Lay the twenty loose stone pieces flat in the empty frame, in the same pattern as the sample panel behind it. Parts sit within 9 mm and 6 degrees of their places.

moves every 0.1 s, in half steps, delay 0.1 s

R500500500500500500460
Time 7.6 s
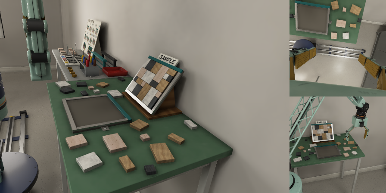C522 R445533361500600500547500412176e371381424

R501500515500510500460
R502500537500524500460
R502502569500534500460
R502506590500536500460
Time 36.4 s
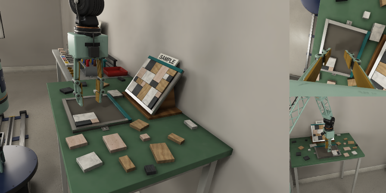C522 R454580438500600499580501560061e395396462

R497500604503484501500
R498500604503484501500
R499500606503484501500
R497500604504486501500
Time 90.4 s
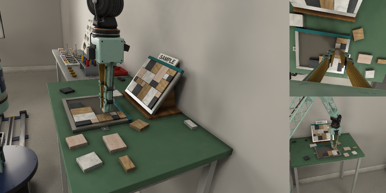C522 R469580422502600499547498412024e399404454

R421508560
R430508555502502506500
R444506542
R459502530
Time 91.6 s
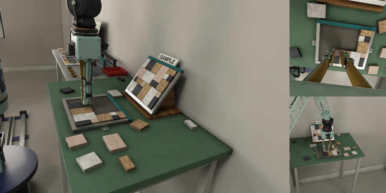C522 R450583436499600500547501412024e395397459

R499514496
R499506496
R499504498500500500515
R500500500500500500510
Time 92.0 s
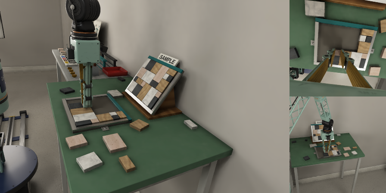C522 R450585436500600500547500412024e396398459

hold
hold
hold
hold
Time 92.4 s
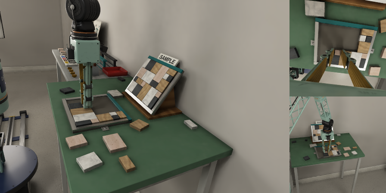C522 R450585436500600500547500412035e396398459

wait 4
R500488500
R501478496500502500526
R507476477500514500500
R514486453500528500500
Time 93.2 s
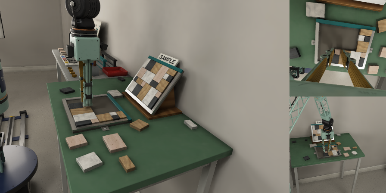C522 R451581434500600500543500410038e394397459

R519494435501536502500
R519496424500538500500
R522500421500536500500
R522500419497536499500
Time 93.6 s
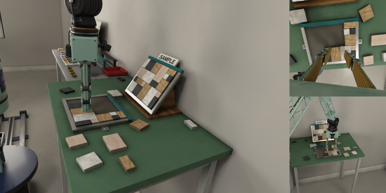C522 R455580419500600501518501402061e394400450

R522500421497536499500
R522500421497536499500
R522500421497536499500
R522502421497536499500
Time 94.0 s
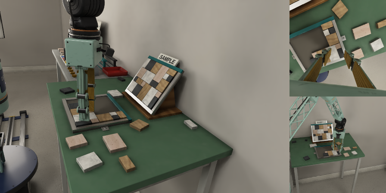C522 R460580403499600501492501400061e394406441

R522502421497536499500
R522500419497536499500
R522502421497536499500
R522504421497536499500
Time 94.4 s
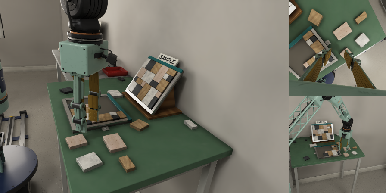C522 R464580386499600501466501406061e395413432

R522508421497536499500
R522510421496536499500
R521510424496536499500
R522510425497536499500
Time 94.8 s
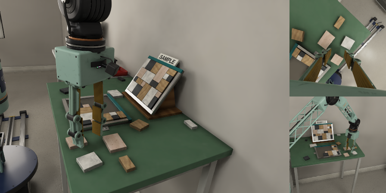C522 R469582370499600501442500418061e397422423

R519510435497536497500
R513506451497534497500
R508502472495526497500
R505500484497518499500
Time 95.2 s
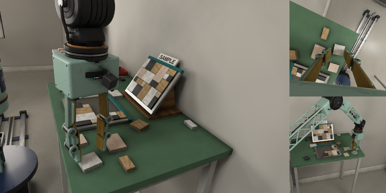C522 R472583359499600501425500434061e398428417

R503500497497510499500
hold
hold
hold
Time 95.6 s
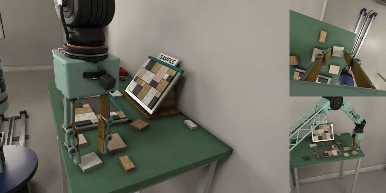C522 R472583359500600500422500438061e398428418

R498512501
R498522501
R500526500
R500520500
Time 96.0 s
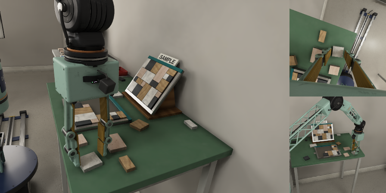C522 R472587359500600500422500437061e399430417

R500512500
hold
hold
R500498500500500500486
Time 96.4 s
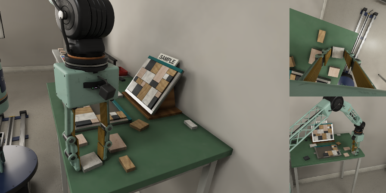C522 R472588359500600500422500437061e399431416

hold
hold
hold
hold
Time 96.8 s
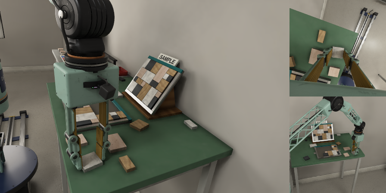C522 R472588359500600500422500437050e399431417

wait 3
R500486500
R499470503
R491460518500502500500
R483464539500504500500
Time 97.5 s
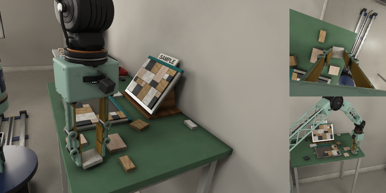C522 R472583360500600500422500438050e398427418

R473472564500506500500
R464480583501506502500
R459490593
R460496595503504503500
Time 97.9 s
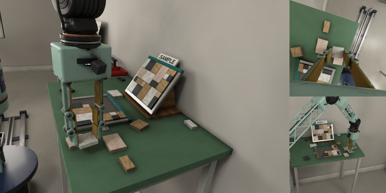C522 R465579376501600498419500441050e394414428

R460498595503506503500
R460500595503506503500
R460500595503504503500
R457500594505504503500
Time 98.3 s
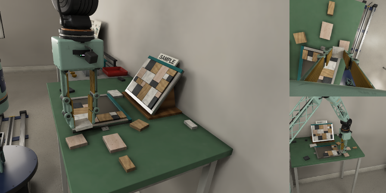C522 R456579395501600498417500444050e391404438

R458498596505504503500
R458498596503506503500
R460500595503506503500
R460502595503504503500
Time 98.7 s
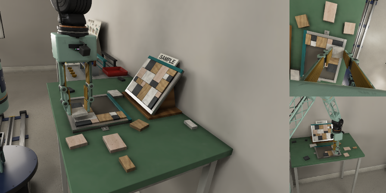C522 R447579415501600498415500447050e389397449

R459504593503504503500
R459506593503504503500
R462506588505506503500
R464508581
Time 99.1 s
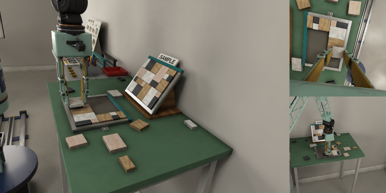C522 R439580434501600498413500450050e388392459

R473506564504504501500
R480504547503504501500
R488500527503504503500
R494500515
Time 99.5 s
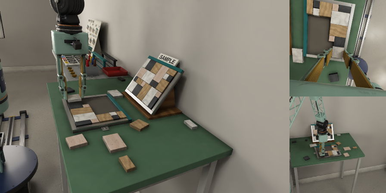C522 R434581445500600499412500453050e388390464

R499500504503502501500
hold
hold
hold
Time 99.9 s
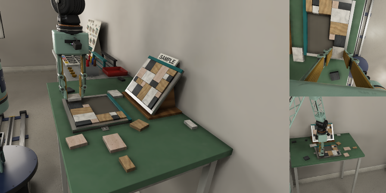C522 R434581446500600500412500453050e388390464

R500510500
R498522501
R497526499
R497520499
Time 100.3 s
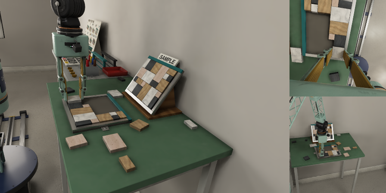C522 R434585446500600500412500453050e390392463

R497510499
R499506498500500500515
R500500500500500500504
R500500500
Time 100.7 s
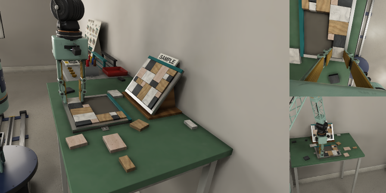C522 R434586445500600500412500453062e391393462

hold
hold
R500502500
hold
hold
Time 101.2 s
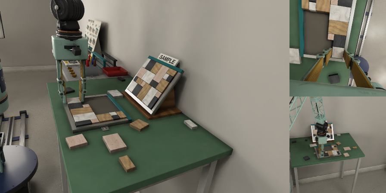C522 R434586445500600500412500453055e391393462

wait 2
R500488500
R501476504500500500480
R509472520500498500500
R520478542500496500500
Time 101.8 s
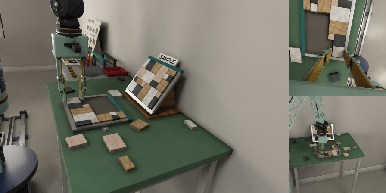C522 R434583447500600500412500453053e389391464

R531486570500496500500
R538490591500496500500
R544496601500494500500
R547500604500494500500
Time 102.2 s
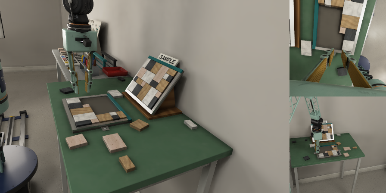C522 R442580464500600499413499450035e392390477

R547502604502494499500
R548502606
R545500605504496499500
R546500607504494499500
